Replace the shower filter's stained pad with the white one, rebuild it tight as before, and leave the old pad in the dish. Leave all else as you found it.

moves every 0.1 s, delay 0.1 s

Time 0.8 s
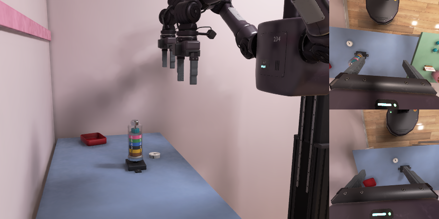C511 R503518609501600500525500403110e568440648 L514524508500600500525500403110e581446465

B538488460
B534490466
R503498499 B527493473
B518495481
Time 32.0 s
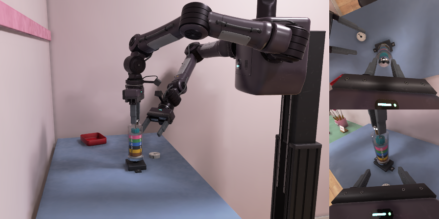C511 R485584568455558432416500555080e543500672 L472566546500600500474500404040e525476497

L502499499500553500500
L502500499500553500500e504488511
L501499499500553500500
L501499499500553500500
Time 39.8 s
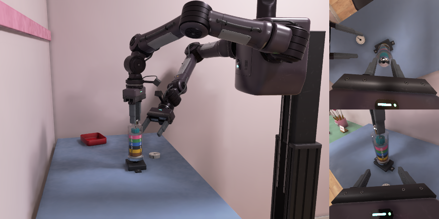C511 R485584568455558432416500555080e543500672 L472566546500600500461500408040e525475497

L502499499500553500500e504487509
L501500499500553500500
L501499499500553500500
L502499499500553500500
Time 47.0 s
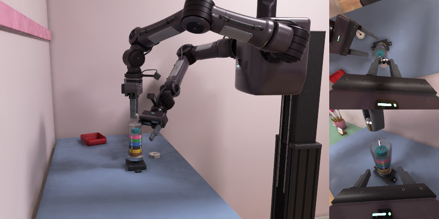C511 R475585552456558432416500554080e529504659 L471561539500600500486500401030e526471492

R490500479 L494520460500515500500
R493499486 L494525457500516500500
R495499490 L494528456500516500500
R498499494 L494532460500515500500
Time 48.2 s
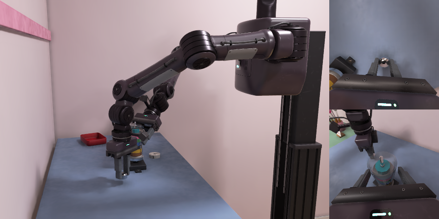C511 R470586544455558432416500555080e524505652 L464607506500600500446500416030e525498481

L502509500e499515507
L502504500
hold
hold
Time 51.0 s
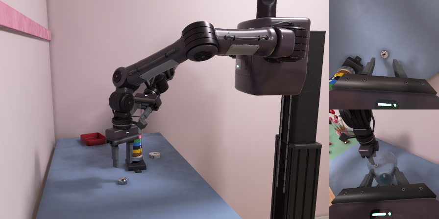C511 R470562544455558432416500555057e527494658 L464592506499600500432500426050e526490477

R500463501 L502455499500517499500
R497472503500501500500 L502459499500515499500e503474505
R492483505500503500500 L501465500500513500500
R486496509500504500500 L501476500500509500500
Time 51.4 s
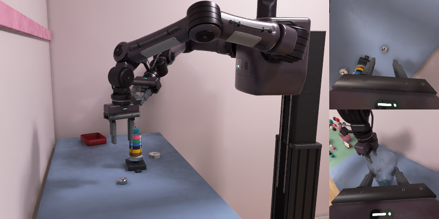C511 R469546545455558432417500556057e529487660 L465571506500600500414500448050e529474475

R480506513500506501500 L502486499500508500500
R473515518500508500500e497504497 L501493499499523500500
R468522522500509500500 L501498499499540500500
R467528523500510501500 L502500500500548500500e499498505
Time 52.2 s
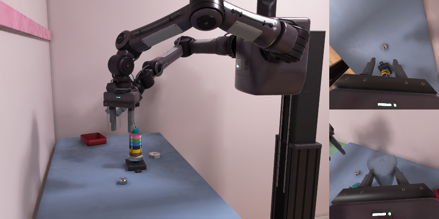C511 R446563560441558444431500573057e527494658 L465565506500600500409500540050e530470476

R488545508500504501500 L502499500500549500500e498504503
R494545505500502501500 L501499500500549500500
R498541502 L501499499500549500500e498503504
R501532501500501500500 L502499499500550500500e497505503
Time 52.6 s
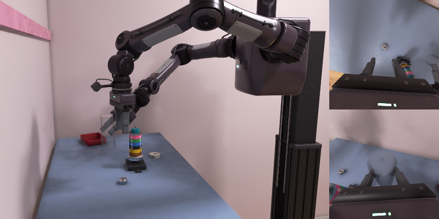C511 R439586565437558448436500577057e523506651 L464565506500600500471500596050e530470476

R502522500 L502500499500549500500e498503503
R502515499 L502499499500549500500e498503503
R501510499500500500521 L502499499500549500500
R501504500 L502500500500549500500e498502504
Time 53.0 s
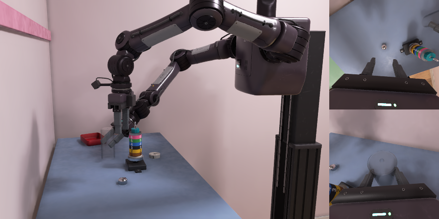C511 R439596565437558448437500578057e523510648 L464565506500600500536500593050e530470476

L502499500500549500500e498504503
L501499499500549500500e498504503
L501499499500546500500
L502495500500530500500e499501503
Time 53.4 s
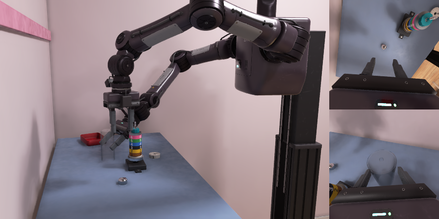C511 R439597565437558448437500578078e523511648 L464565506500600500590500543050e530470476

L502488501501513501500e500501499
L503481503501508500500e501495503
L503477508500510500500
L505480516499512500500
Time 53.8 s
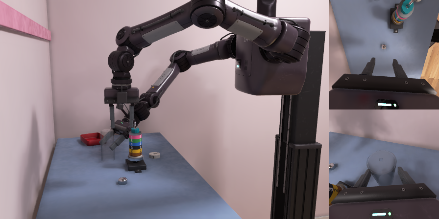C511 R439597565437558448437500578078e523511648 L465559507500600501599500510050e531466477

L507485525500513500500
L508492534500514500500
R501499499 L509497541500515500500
L510499545500516500500
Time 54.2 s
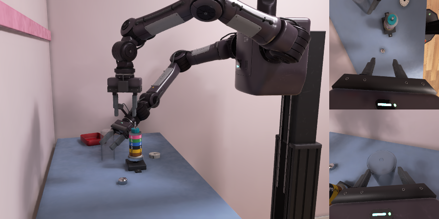C511 R439597565437558448437500578078e523511648 L467554518500600500600501492050e531463481

L510500545500516500500
L510502540500515500500
L508506534500514500500
L506513525501514500500
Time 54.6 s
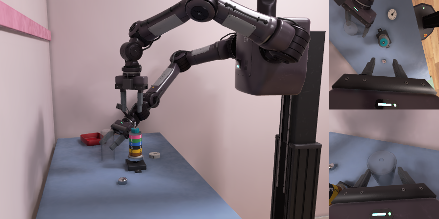C511 R439597565437558448437500578078e523511648 L471555540500600500594500466050e529463496

L505521516501513500500
L503527508500512500500
L502529502500512500500
L501526500501510501500
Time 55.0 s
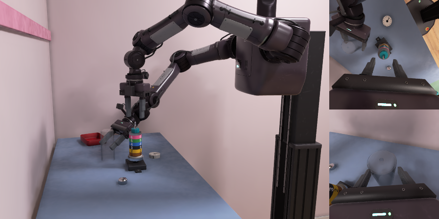C511 R439597565437558448437500578078e523511648 L472564546500600500586500450050e528467500

L502522499500508501500
L502516499500506500500
L501511499500504500500
hold
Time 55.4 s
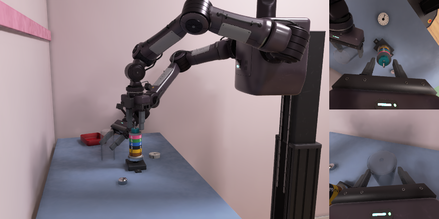C511 R439597565437558448437500578078e523511648 L472574546500600500579500439050e526472501

L502501499
hold
hold
hold
R505498502 L502499499500500500460
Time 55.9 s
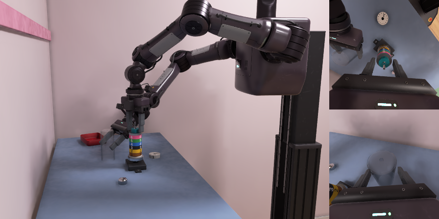C511 R439597565437558448437500578078e523511648 L472575547500600500578500437050e526473501

R510497506 L502499499500500500460
R517495513 L502499499500500500460
R524494518
R531493520500498500500 L502499499500500501460
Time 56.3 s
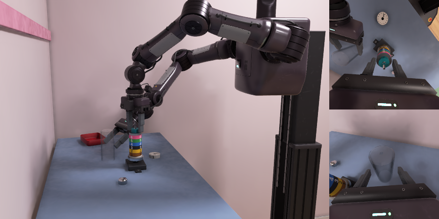C511 R444596569437558449437500578078e525509652 L472575546500600500578500437041e526473502

R536494518500497500500 L502499499500500501467
R539495509500494500500e515491519
R541496499500490500486 L502499499501500500500
R544497490500487501500
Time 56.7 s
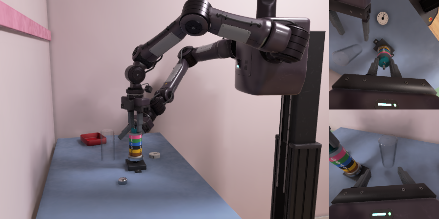C511 R463593575442558443430500571078e535505665 L472575547500600500578500437031e526473501

R546499484500485501500 L502499499500496500500
R542500484500486500500e508503506 L501499499500478500500
R534500486500489499500e507504505 L501499499501459500500
R524500491500492500500 L502499499501451500500
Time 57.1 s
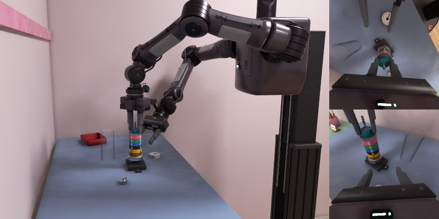C511 R479593569453558433418500557064e538505668 L472575547500600500590500457031e525474501

R515500494500495500500 L502499499500450500500
R508499497 L502499499500450500500
R504499499500499500500 L502499499501450500500
L503499499501449500500
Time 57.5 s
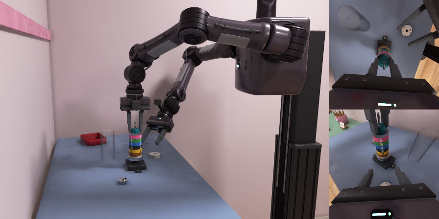C511 R484593567458558430415500552064e540505669 L472575547500600500595500532031e524480498

L503499499500449500500e499508501
R501499499 L503499499500450500500e500503503
L503499499500450500500e500502502
L503499499500450500500e500500503
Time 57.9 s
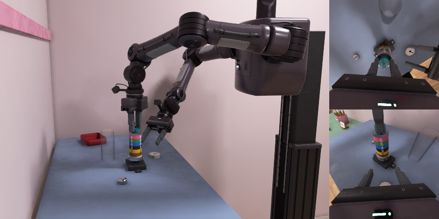C511 R484593567458558430414500552064e540506669 L472575546500600500545500589031e524483497

L503499499500450500500e500501503
L503499500500450500500e500502503
L503499500501450500500e499503504
L503499500501450500500e499503505
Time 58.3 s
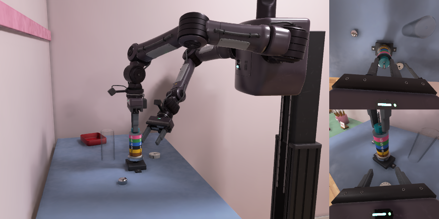C511 R484593567458557430414500552064e540505669 L472575546500600500460500592031e524483497

L503499500501450500500e500500503
L503499500501450500500e500500504
L503499500501450500500e500500502
L503498501501450500500e500500502
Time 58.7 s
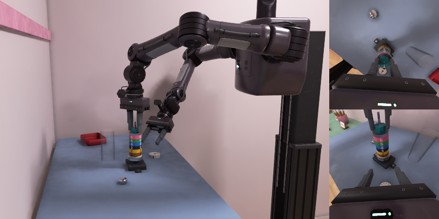C511 R484593567458558430414500552064e540505669 L472575546500600500411500546031e524483497

R501499499 L503498501501450500500e500501502
L502498501501450500500e500501502
L502498501501450500500e500500502
L502497501501450500500e500500502
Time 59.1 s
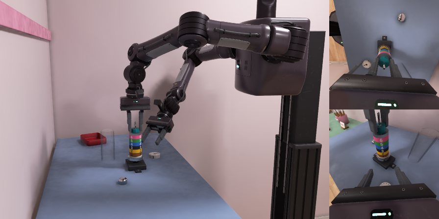C511 R484593567458558430414500552064e540505669 L472575546500600500408500461031e524482497

L502497501501450500500
L501497500501450500500e500501501
L501497500501449500500e500497505
L501496500500449500500e500500503
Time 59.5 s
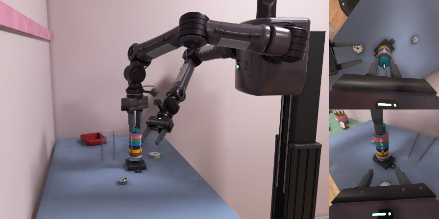C511 R484593567458558430414500552064e540505669 L472575546500600500452500412031e524483497

L501496500500453500500e499507502
L501497500500472501500e499507502
L501497500500490501500
hold
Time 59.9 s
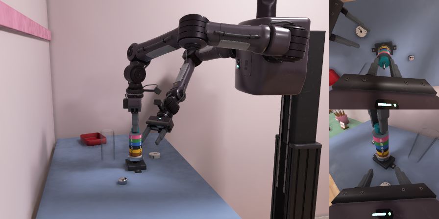C511 R484593567458558430414500552064e540505669 L472575546500600500505500400031e524484496

hold
L501497499500501500510
hold
hold
hold
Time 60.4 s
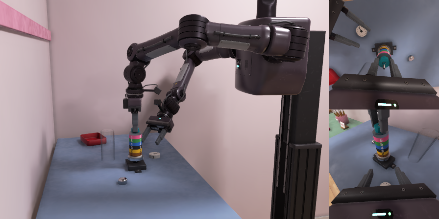C511 R484593567458558430414500552064e540505669 L472575546500600500506500400031e523485496

hold
L502499499500500500500
L502500498500503500500
L502500498500521500500
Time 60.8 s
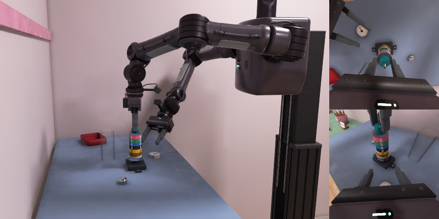C511 R484593567458557430414500552064e540505669 L472574547500600500506500400041e523484497

L502499499500541501500
L501499499500549501500e502487506
L501499499500550500500
L502499499500550500500
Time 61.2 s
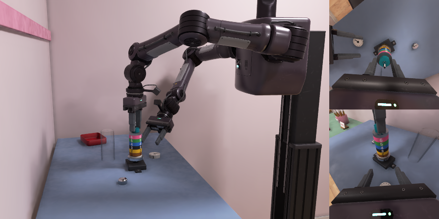C511 R484593567458558430414500552064e540505669 L472574546499600500455500411041e524481497

L502500499500550500500
L501500499500550500500e503488510
L501499499500550501500
L502499499500550501500e501495506
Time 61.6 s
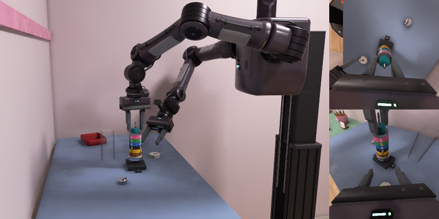C511 R484593567458558430414500552064e540505669 L472575546500600501406500467041e525475500

L501499499500550500500e499503504
L501500498500549500500e499503503
L501500499500550500500e500501503
L502499499500550501500e500500504
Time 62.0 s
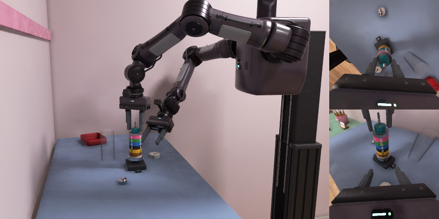C511 R484593567458558430414500552064e540505669 L472575546500600500409500542041e526473501

L502499499500550501500e499503503
L502499499500550500500e499504502
L501500499500550500500e499504503
L501500499500550500500e500502504
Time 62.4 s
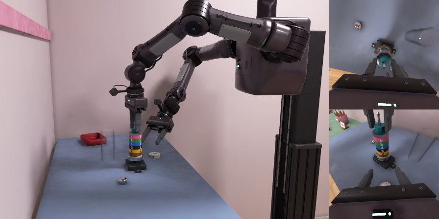C511 R484593567458557430414500552064e540505669 L472575546500600500465500594041e526473501

L501499499500550500500e500501504
L502499499500550501500e500500502
L502499499500550501500e499503501
L502499499500550500500e499504502
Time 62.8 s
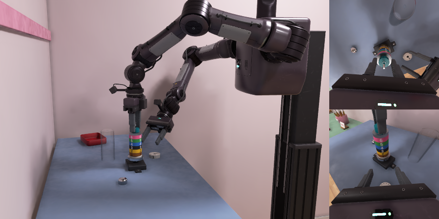C511 R484593567458557430414500552064e540505669 L472575546500600500540500592041e526473501

L501500499500550500500e499503504
L501500499500550500500e500501504
L502500500500550500500e500502503
L502499499500550500500e499504502
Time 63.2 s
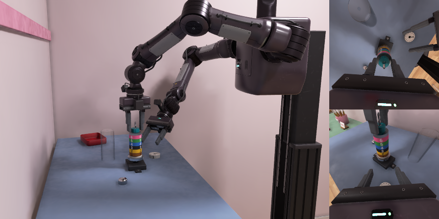C511 R484593567458558430414500552064e540505669 L472575546500600500593500537041e526473501

L502499499500546500500e499503502
L501499499500528500500
L501500499500510500500
hold
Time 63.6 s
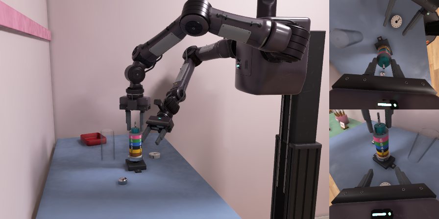C511 R484593567458557430414500552064e540505669 L472575546500600500597500476041e526473501

L502499499500500500460
hold
hold
hold
hold
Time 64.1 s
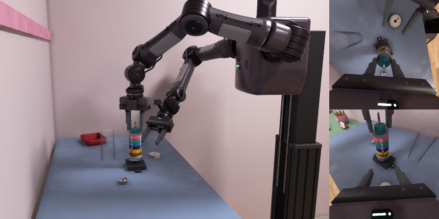C511 R484593567458558430414500552064e540505669 L472575547500600500597500474033e526473501

hold
L502499499500496500500
L502499499500477500500
L502499499500458500500
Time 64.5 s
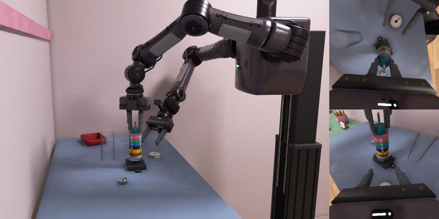C511 R484593567458558430414500552064e540505669 L472575547500600500599500489031e525474501

L502499499500449500500
L502499499501448500500
L502499499501448500500
L502499499500448500500
